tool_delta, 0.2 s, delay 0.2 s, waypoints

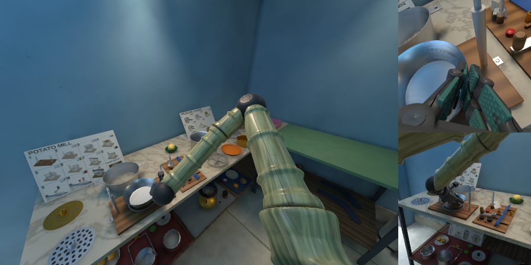R -226 590 509, -38 65 66, 89 44 9, 6. Camera 673, 0 44 90, 100 0 0

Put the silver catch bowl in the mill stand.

R490505511499500499494
